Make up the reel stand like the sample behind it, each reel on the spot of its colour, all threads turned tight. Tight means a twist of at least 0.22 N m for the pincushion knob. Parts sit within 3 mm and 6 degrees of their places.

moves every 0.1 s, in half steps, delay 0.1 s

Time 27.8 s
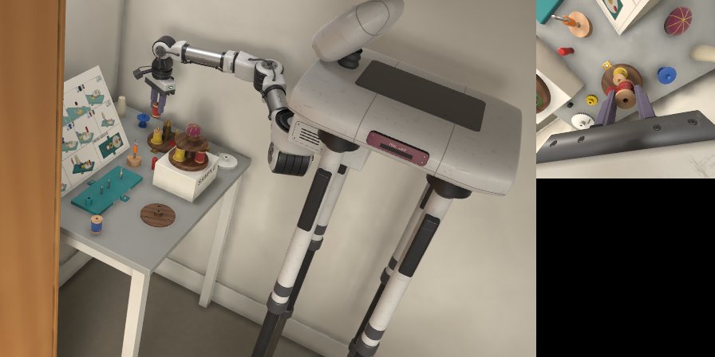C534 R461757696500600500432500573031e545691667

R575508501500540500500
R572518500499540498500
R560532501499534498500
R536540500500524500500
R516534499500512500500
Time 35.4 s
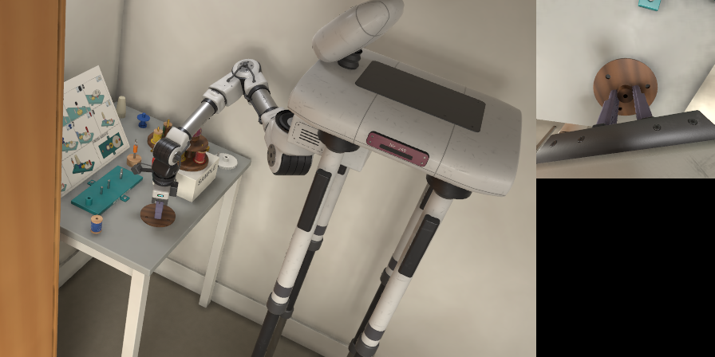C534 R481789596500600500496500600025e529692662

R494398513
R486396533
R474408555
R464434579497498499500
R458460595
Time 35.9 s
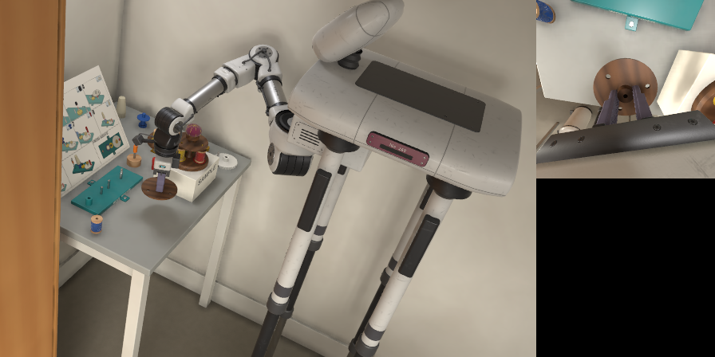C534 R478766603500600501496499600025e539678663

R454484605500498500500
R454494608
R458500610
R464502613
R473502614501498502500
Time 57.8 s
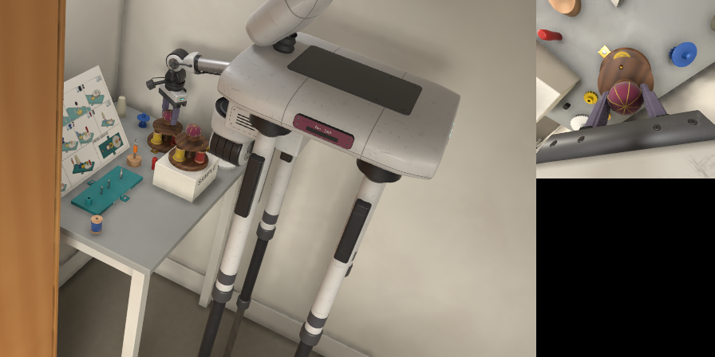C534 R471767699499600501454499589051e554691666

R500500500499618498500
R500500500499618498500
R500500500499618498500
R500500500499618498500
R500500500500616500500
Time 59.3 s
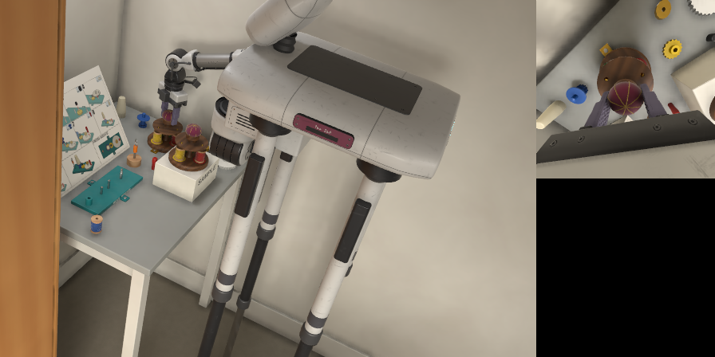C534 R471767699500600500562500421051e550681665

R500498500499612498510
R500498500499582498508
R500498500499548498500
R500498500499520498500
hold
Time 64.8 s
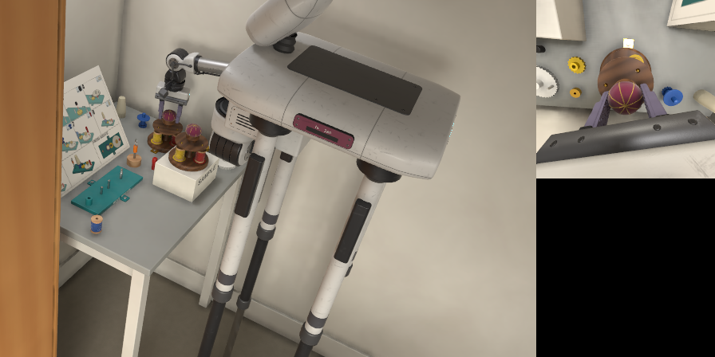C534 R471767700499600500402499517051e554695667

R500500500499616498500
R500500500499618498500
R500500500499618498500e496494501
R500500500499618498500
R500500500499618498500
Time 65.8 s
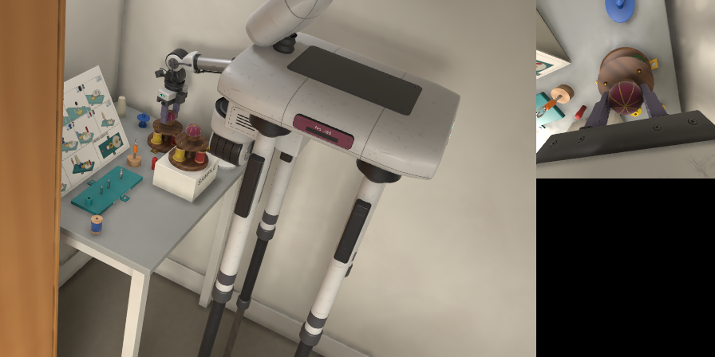C534 R471767699500600500568500574051e552688666

R498500501500618500500
R500500500500618500500e493488500
R500500500502616499500
R500500500501616497500
R500498500499618498500
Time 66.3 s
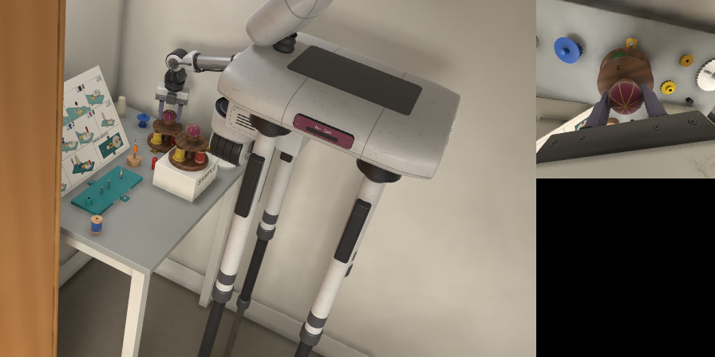C534 R471767699500600500600500492051e552685666

R500498500499618498500
R501498502499618498500
R501498502501618497500e489480498
R501498502501618497500
R500498500499610498510
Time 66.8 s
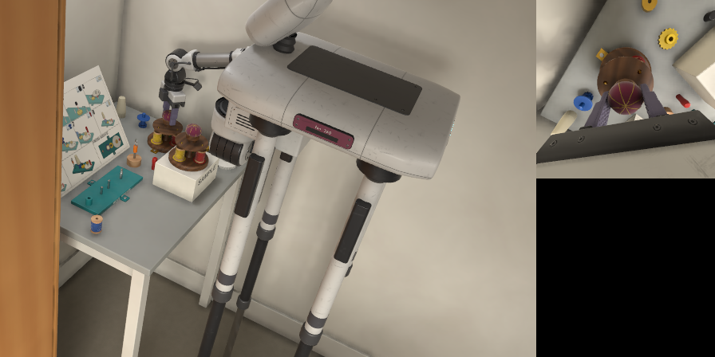C534 R471767699500600501544501410051e549679665

R500498500499582498508
R500498500499548498500
R500500500500520500500
hold
hold
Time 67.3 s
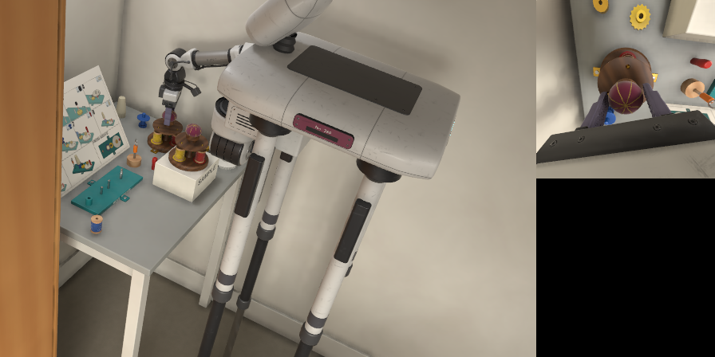C534 R471767699500600500495500400059e547676665

hold
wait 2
R500500500500456500500
R500500500498410501500
R500500500498386501500
R500500500500386500500
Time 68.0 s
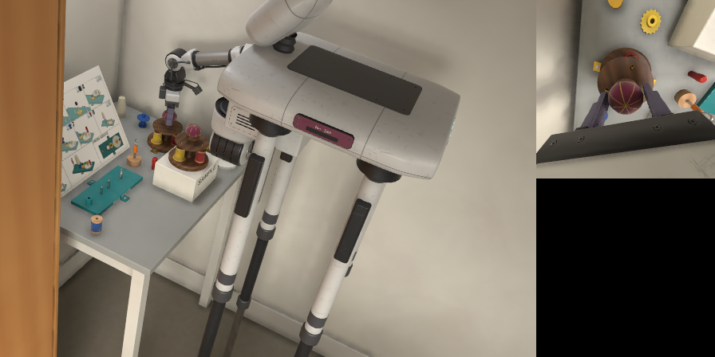C534 R470767699500600500524500403059e548677665

R500500500500384500500
R500500500500384500500
R500500500500384500500e514526503
R500500500500384500500
R500502500500384500500
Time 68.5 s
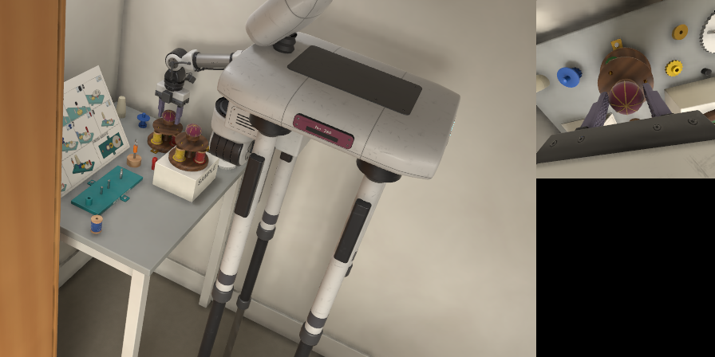C534 R470767699500600500595500468059e551683666

R500500500498386501500
R500500500498386501500
R500500500498386501500
R500500500500384500500
R500500500501384502500
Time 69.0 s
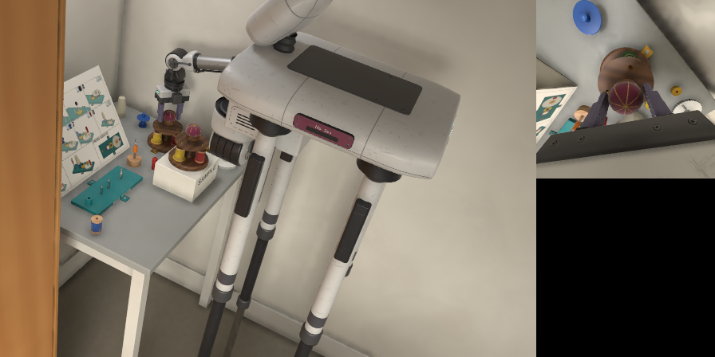C534 R470767699500600500578500562059e552688666

R500500500501384502500
R500500500498384501500
R500500500500384500500
R500502500500386500500
R500500500500386500500
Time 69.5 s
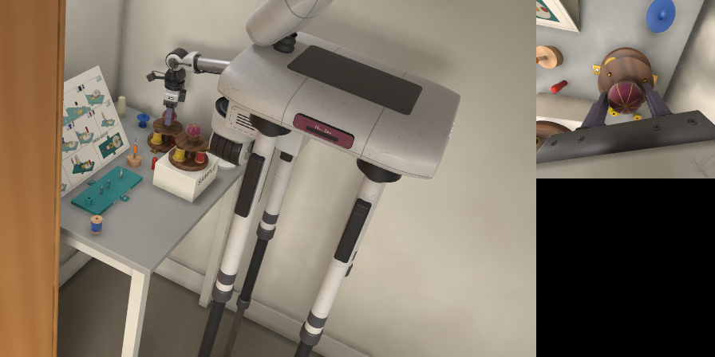C534 R471767700500600500479500598059e554692667

R500500500498384501500
R500500500498384501500
R500500500500384500500
R500500500500386500500
R499500498500386500500
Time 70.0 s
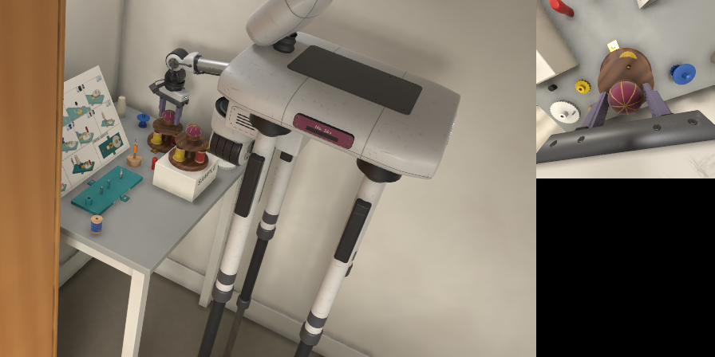C534 R471767700500600500410500544059e554694667

R500500500498384501500
R500500500498384501500
R500500500500384500500
R500500500500390500493
R500500500500410500500
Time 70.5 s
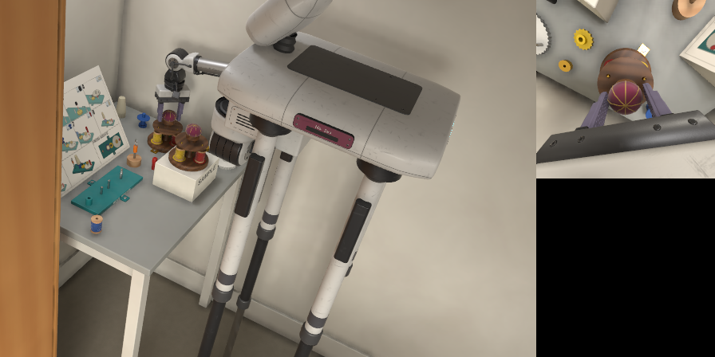C534 R471767699500600500420500440059e554696667

R500500500500436500500
R500500500500466500500
R500500500500488500493
hold
hold
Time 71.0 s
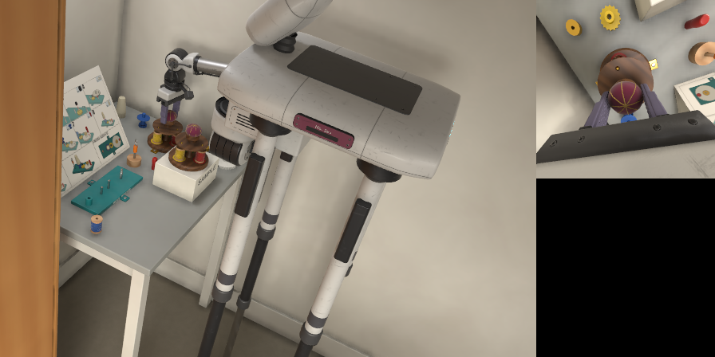C534 R471767699500600500449500414051e554697667

hold
R500500500500500500493
R500500500500500500504
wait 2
R500500500500546500500
R500500500500590500500e500502500
R500500500500614500500
R500500500500616500500
R500500500500618500500
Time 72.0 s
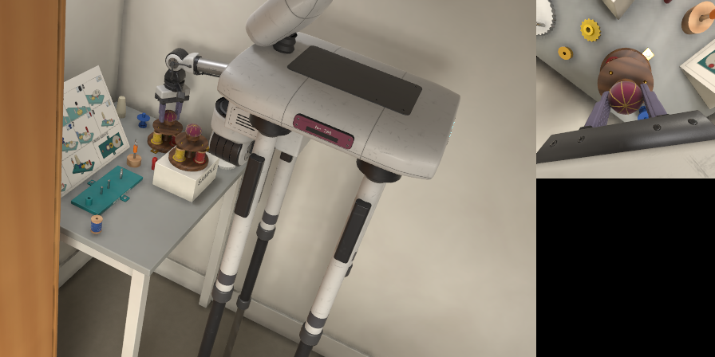C534 R471767699500600500414500448051e554697667

R500500500502618499500
R500500500502618499500
R500500500501618497500
R500500500499618498500
R500500500499616498500
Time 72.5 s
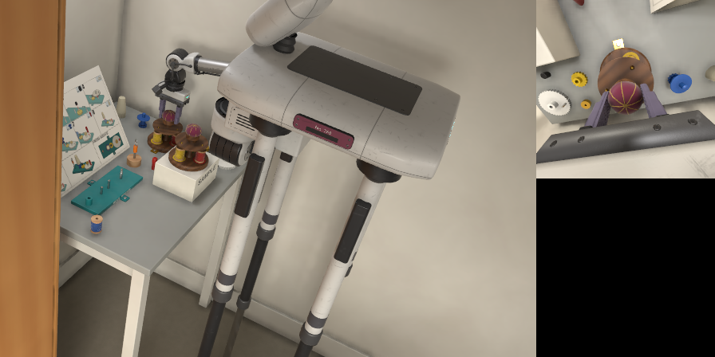C534 R471767699499600500417499555051e554693667

R500500500499616498500
R500500500499618498500
R500500500499618498500e496492501
R500500500499618498500
R500500500499616498500
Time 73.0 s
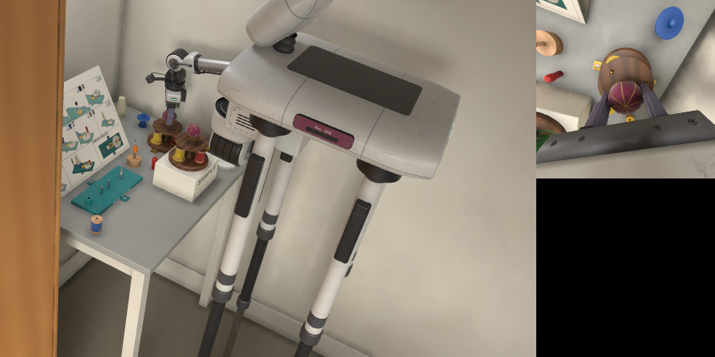C534 R471767699499600501503499600051e554691666

R500500500499616498500
R500500500499618498500
R500500500500618500500
R500500500500618500500
R500500500500618500500
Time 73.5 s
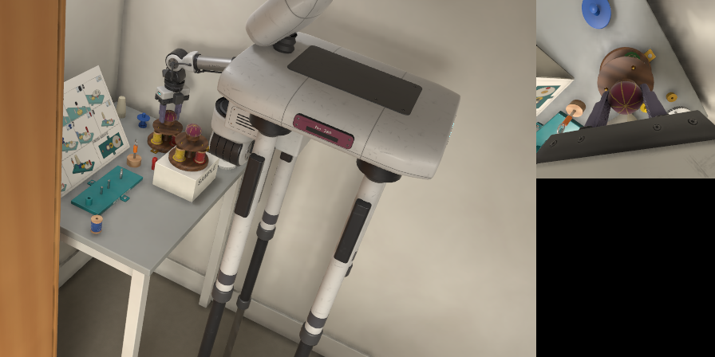C534 R471767699500600500587500550051e552686666

R500500500502618499500e494488499
R500498500501616497500
R500498500499616498500
R500498500499618498500
R500498500501618497500
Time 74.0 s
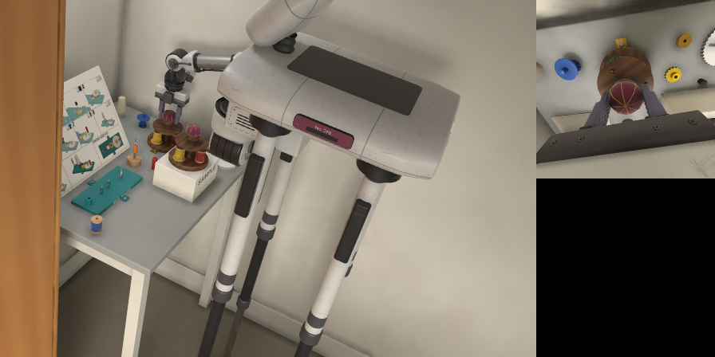C534 R471767699499600500588500453051e551683666

R500498500501618497500
R500498500499618498500
R500498500499612498510
R500498500499582498508
R500498500499546498500
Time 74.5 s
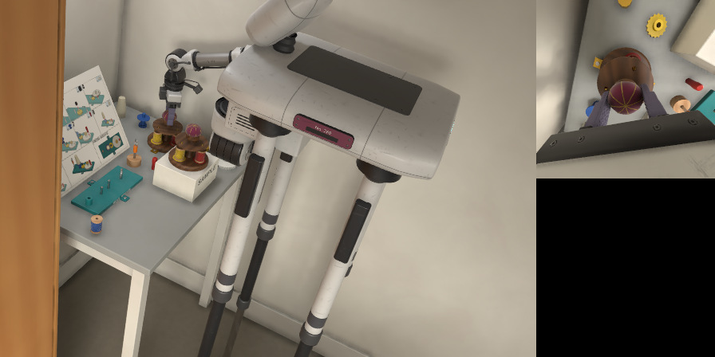C534 R471767699500600500517500401051e548677665

R500498500500518500500
R500500500500506500500
hold
hold
hold
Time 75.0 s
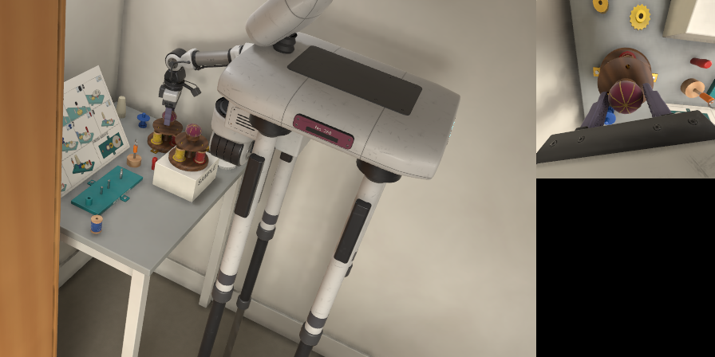C534 R471767699500600500495500400059e547676665

hold
R500500500500456500500e509516503
R500500500498410501500
R500500500498386501500
R501500502500384500500
R500500500500384500500
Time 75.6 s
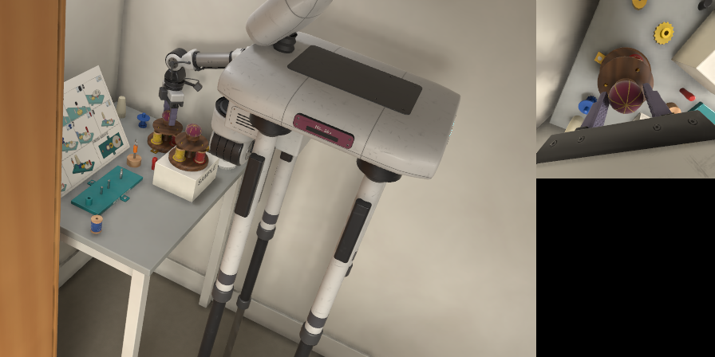C534 R471767699500600500560500420059e550681666

R500500500500384500500
R500500500500386500500
R500502500500386500500
R500500500498384501500
R500500500498384501500
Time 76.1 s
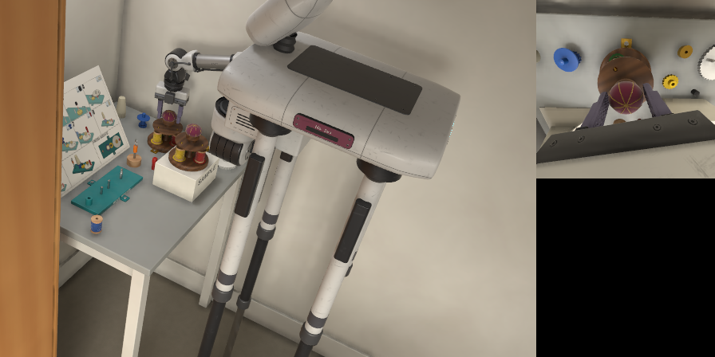C534 R470767699500600500600500507059e551685666

R500500500498384501500
R500500500501384502500
R500500500501386502500
R502502499500386500500
R500500500500384500500
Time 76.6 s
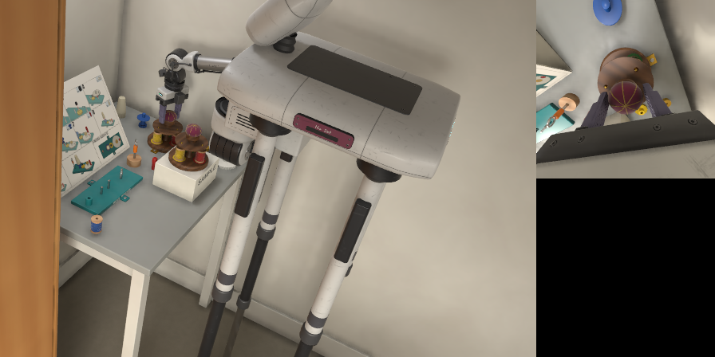C534 R471767699500600501556500583059e553688666

R500500500498384501500
R499500498498384501500
R500500500500384500500
R500500500500384500500
R500500500500386500500
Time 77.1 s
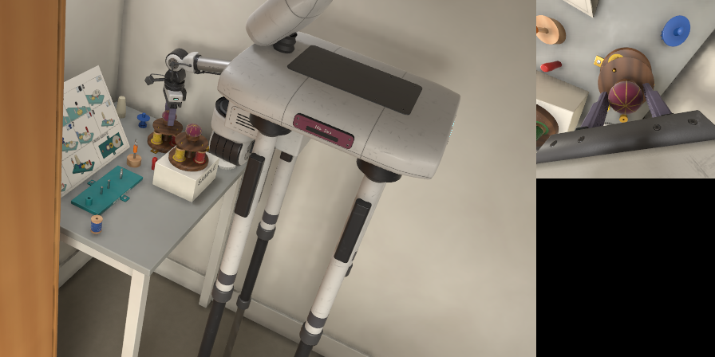C534 R471767699500600500460500591059e553692667

R500500500498386501500e501518502
R500500500498384501500
R500500500500384500500
R500500500500384500500
R500500500500384500500
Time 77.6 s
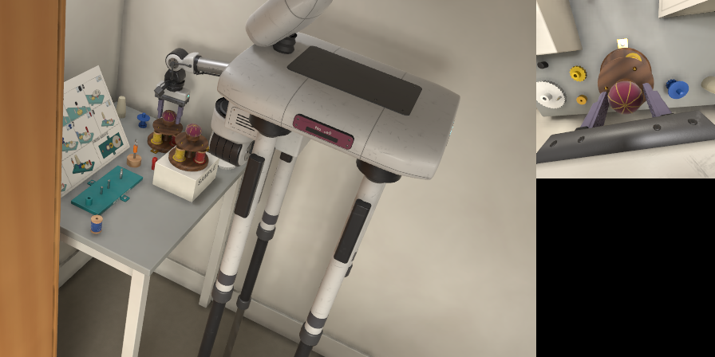C534 R471767699500600500401500515059e554695667

R500500500498390501493
R500500500498410501500
R500500500500436500500
R500500500500466500500
hold
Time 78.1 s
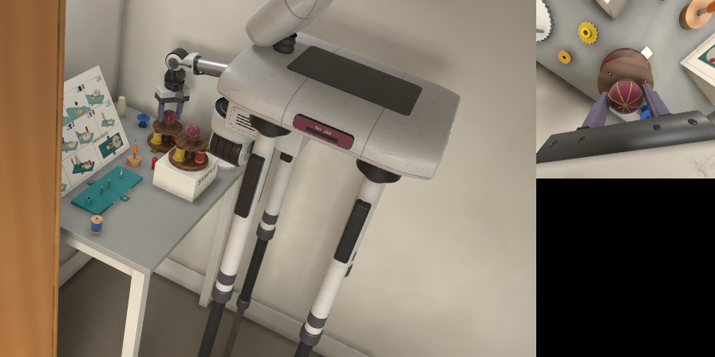C534 R471767699500600500419500441052e554697667

R500500500500498500493
hold
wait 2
R500500500500502500493
R500500500500502500504
hold
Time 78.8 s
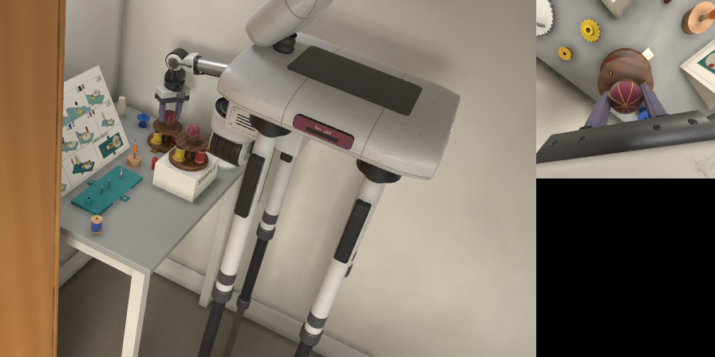C534 R471767699500600500420500440051e554697667

hold
R500500500500542500500
R500500500500584500500
R500500500502608499500
R500500500502610499500
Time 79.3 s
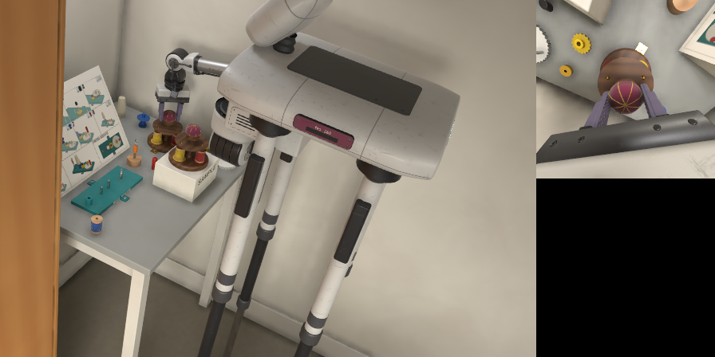C534 R471767699500600500404500473051e554696667

R500500500502610499500
R500500500501610497500
R500500500499610498500e498500501
R500500500499610498500
R500500500499610498500
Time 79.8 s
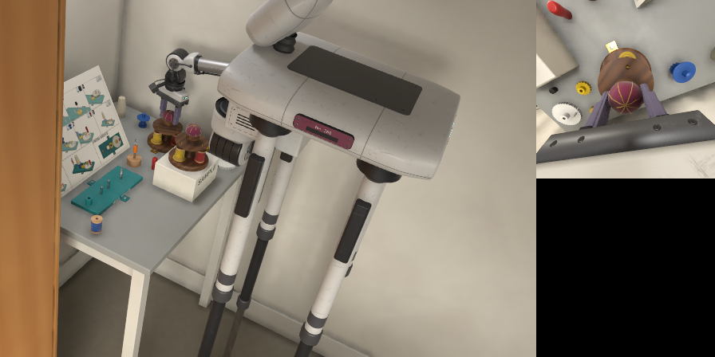C534 R471767699499600500423499564051e554694667

R500500500499610498500
R500500500499610498500
R500500500499610498500
R500500500499610498500
R500500500499610498500
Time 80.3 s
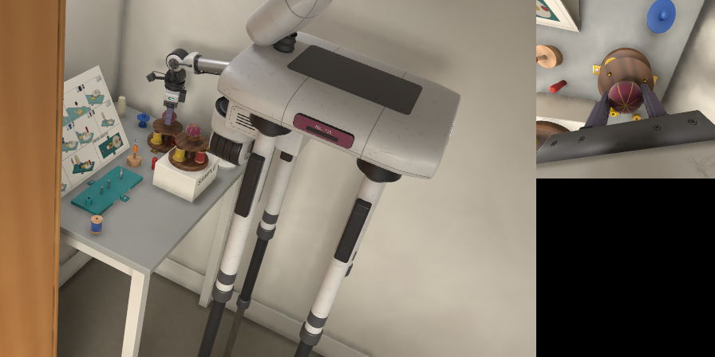C534 R471767699499600501517499599051e554691667

R500500500499610498500
R500500500499610498500
R500500500500610500500
R500500500500610500500
R500500500500610500500
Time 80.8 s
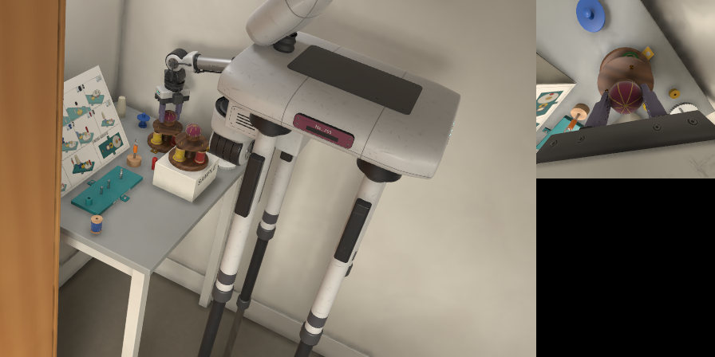C534 R471767699500600500590500543051e552687666

R500500500500610500500
R500500500500610500500
R500500500500608500500
R500500500499600498500
R500498500499588498500e494490499
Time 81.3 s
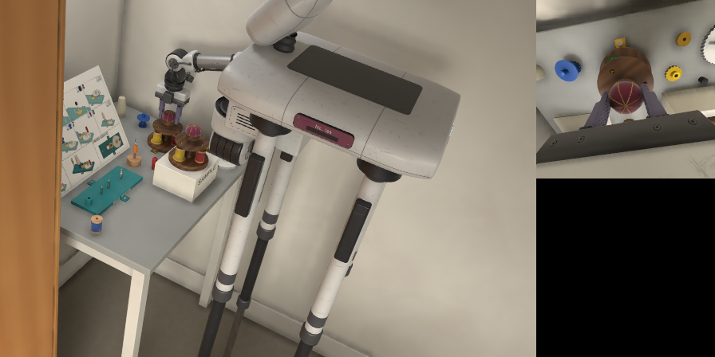C534 R471767699500600500592500461051e551684666

R500498500501574497500
R500498500501564497500
R500500500500558500500
R500500500500552500500
R500500500500536500500
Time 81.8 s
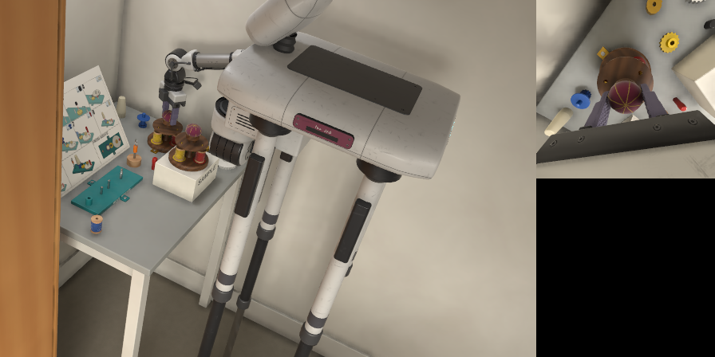C534 R471767699500600500552500415051e550681665

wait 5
R503500501
hold
hold
R503500501500502500524
hold
hold
hold
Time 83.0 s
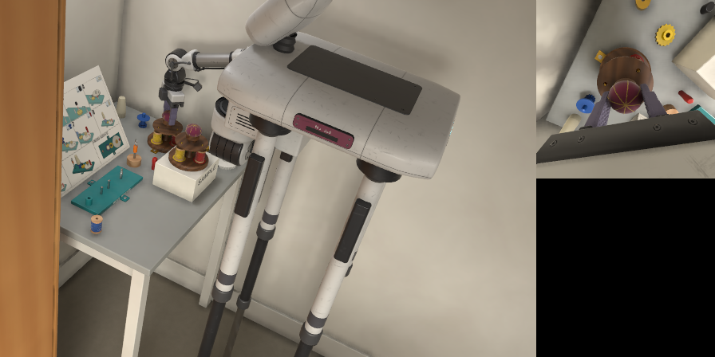C534 R471767699500600500547500412055e550680665

hold
hold
hold
hold
R500486500
R500464500
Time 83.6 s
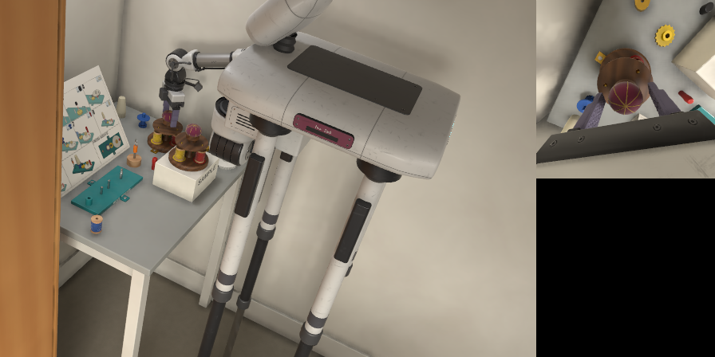C534 R471767699500600500546500411075e550680665

R500434500
R498412501e511476488
R500412500e514492493
R500432500e511496495
R500460500
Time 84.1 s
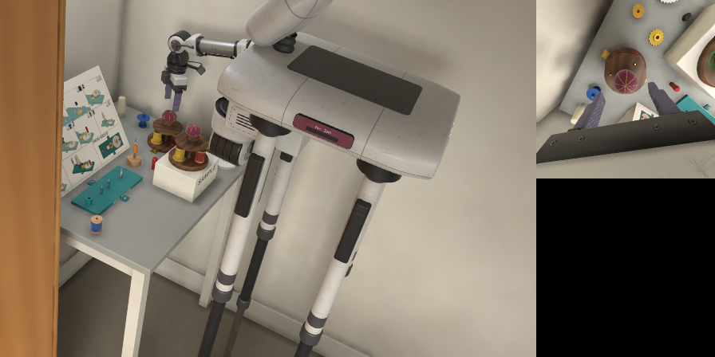C534 R471748699500600500546500411075e552675663

R500482500
R500496500
hold
hold
hold
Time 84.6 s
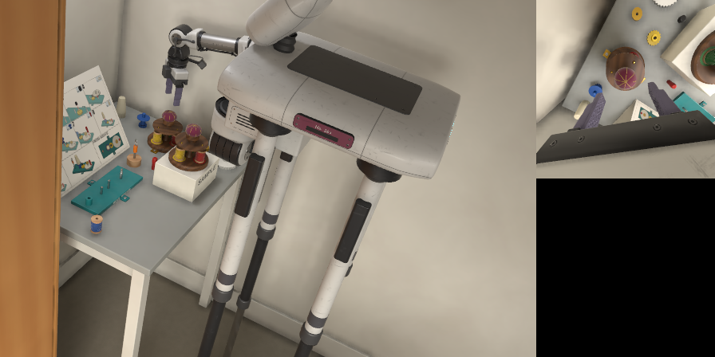C534 R471746699500600500546500411075e552674662

hold
hold
hold
hold
hold
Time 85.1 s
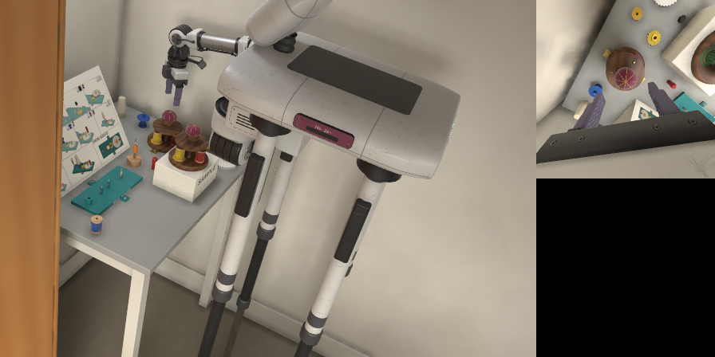C534 R471746699500600500546500411075e552674662

done
